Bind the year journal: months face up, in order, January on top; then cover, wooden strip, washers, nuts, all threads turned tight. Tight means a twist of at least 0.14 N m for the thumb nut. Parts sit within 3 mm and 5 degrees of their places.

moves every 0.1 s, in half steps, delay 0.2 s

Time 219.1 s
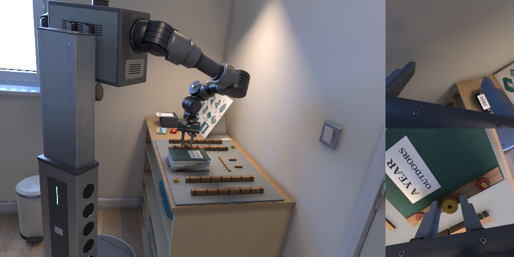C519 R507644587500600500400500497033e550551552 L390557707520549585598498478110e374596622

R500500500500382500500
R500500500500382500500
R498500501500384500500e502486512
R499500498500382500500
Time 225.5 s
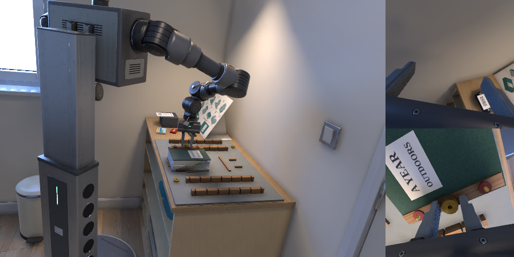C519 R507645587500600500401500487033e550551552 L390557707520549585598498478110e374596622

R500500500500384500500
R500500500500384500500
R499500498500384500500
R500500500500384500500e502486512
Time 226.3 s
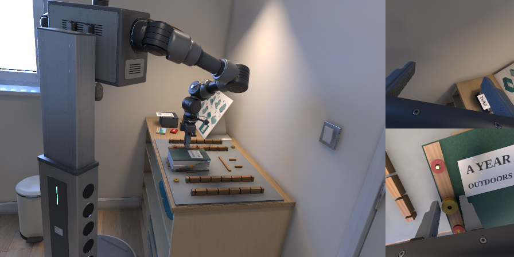C519 R507645587500600499530500405033e551546556 L390557707520549585598498478110e374596622

R500500500500384500500
R500500500500382500500
R500500500500384500500e501486510
R500500500501384502500
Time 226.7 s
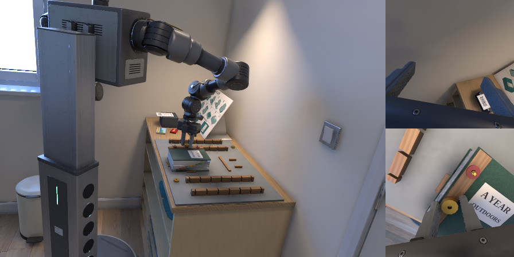C519 R507644587500600500593500462033e551544558 L390557707520549585598498478110e374596622

R500500500501384502500
R499500498500384500500e498486513
R500498500500382500500
R498498501500382500500
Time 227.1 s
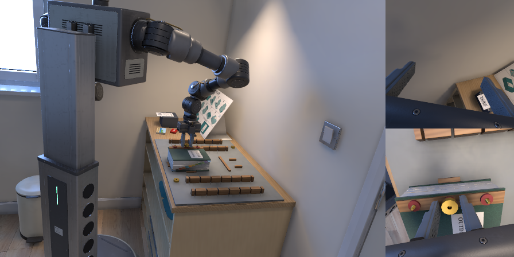C519 R507645587500600500589500546033e551542560 L390557707520549585598498478110e374596622

R500500500500382500500
R500500500500384500500e498484513
R500500500500384500500
R500500500500392500500
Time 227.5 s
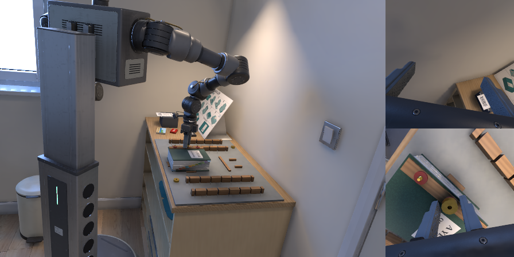C519 R507644587500600500522500598033e550539562 L390557707520549585598498478110e374596622

R500500500500430500500
hold
R500500500500496500500
hold
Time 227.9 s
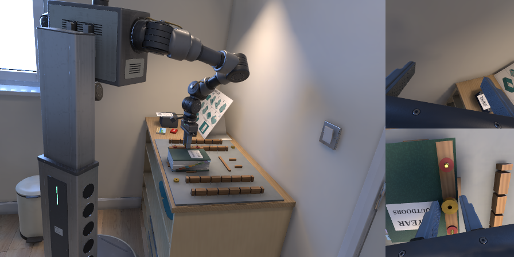C519 R507644587500600500460500592033e550536565 L390557707520549585598498478110e374596622

hold
R498498501500504500467
R498498501500516500500
R500500500500554500500
R500500500500594500500e502508493
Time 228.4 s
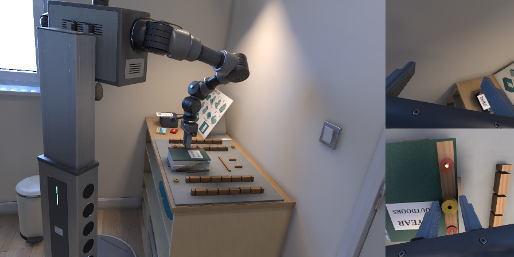C519 R507644587500600500462500592025e550536565 L390557707520549585598498478110e374596622

R500500500500614500500
R500500500500618500500
R500500500500620500500
R500500500500618500500e502510489
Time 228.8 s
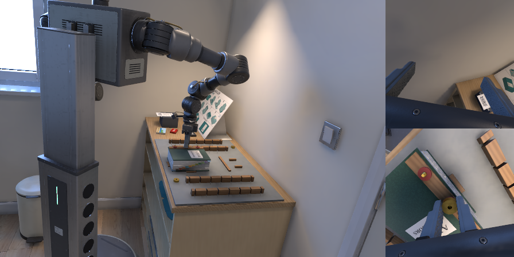C519 R507644587500600500529500596023e550538563 L390557707520549585598498478110e374596622

R500500500500618500500
R499500498500616500500
R499500498500616500500
R499500498500618500500e501510491
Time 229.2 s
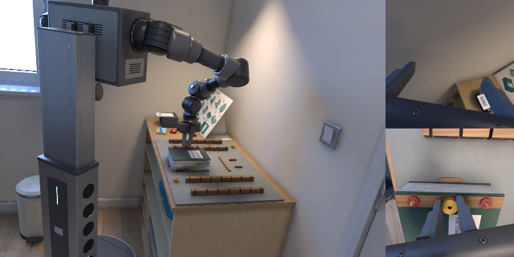C519 R507644587500600500592500538023e550541561 L390557707520549585598498478110e374596622

R499500498500618500500
R499500498500618500500
R499500498500620500500
R499500498500618500500e499510492
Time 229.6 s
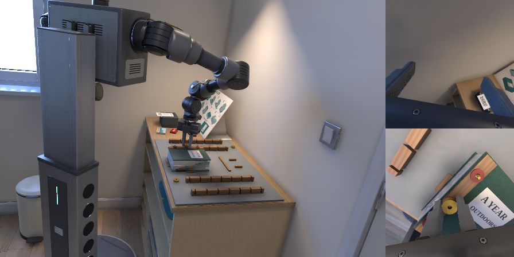C519 R507644587500600500589500454023e551543558 L390557707520549585598498478110e374596622

R499500498500618500500
R500500500500618500500
R500500500500618500500
R500500500500618500500e498510494
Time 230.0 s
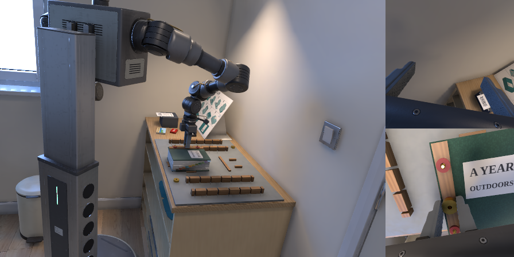C519 R507644587500600500521500402023e551546556 L390557707520549585598498478110e374596622

R500500500500616500500
R500500500500618500500
R500500500500618500500
R500500500500616500500e497508497
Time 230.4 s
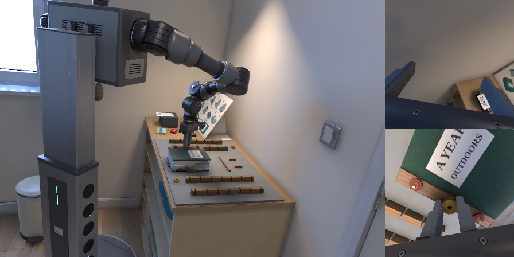C519 R507644587500600500438500421023e551549554 L390557707520549585598498478110e374596622

R500500500500618500500
R500500500500620500500
R500500500500618500500
R500500500500608500500e499506496
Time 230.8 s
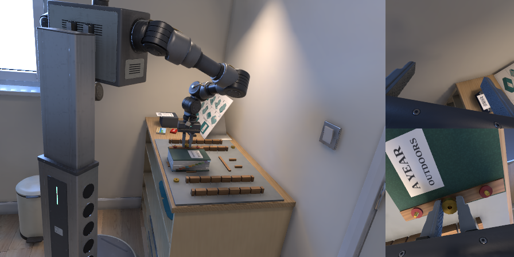C519 R507644587500600500400500498023e550551552 L390557707520549585598498478110e374596622

R500500500500568500500
hold
R500500500500504500500
hold
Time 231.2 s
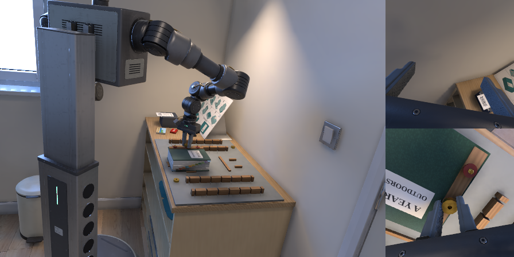C519 R507644587500600500418500557023e550553551 L390557707520549585598498478110e374596622

R500500500500498500510
R500500500500492500500
R500500500500478500500
R500500500500440500500
R500500500500402500500
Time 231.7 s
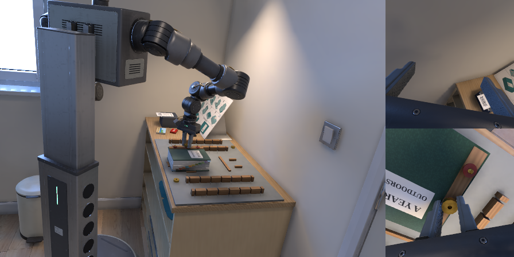C519 R507644587500600500417500556024e550553551 L390557707520549585598498478110e374596622

R500500500500386500500
R500500500500382500500e500486513
R498500501500380500500
R500498500500380500500
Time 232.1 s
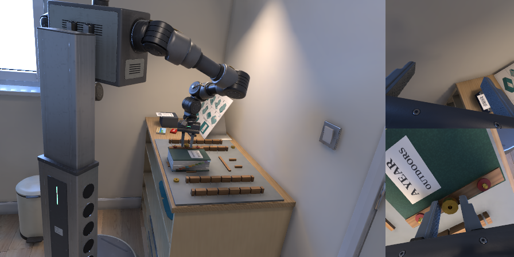C519 R507645587500600500400500497033e550552551 L390557707520549585598498478110e374596622

R499500498500380500500
R499500498500380500500e502484512
R500500500500380500500
R500500500500382500500
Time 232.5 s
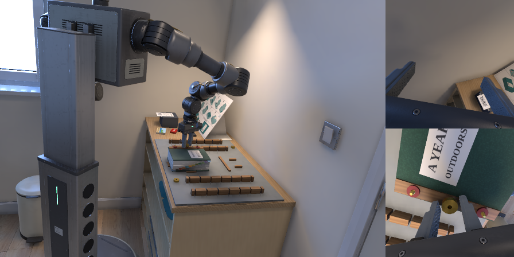C519 R507645587500600500439500420033e550549553 L390557707520549585598498478110e374596622

R500500500500380500500
R500498500500380500500
R500500500500380500500e500486513
R500500500500380500500
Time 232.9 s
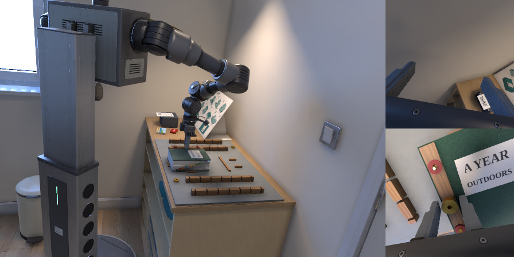C519 R506645587500600500524500403033e551547555 L390557707520549585598498478110e374596622

R500500500500380500500
R500498500500380500500
R500500500500380500500e500484513
R500500500500380500500
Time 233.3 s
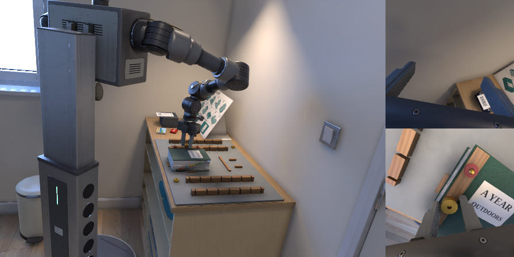C519 R507645587500600500591500458033e551544558 L390557707520549585598498478110e374596622

R500500500500382500500
R499500498500382500500
R500498500501382502500e498484513
R500500500501388502500
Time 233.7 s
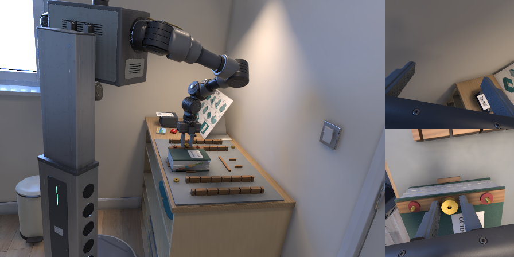C519 R507645587500600500590500544033e550541560 L390557707520549585598498478110e374596622

R500500500500430500500
hold
R500500500500496500500
hold
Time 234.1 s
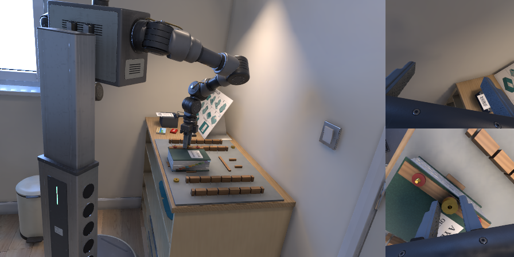C519 R507645587500600500537500593033e550539562 L390557707520549585598498478110e374596622

hold
R500500500500506500467
R500498500500516500500
R500498500500554500500
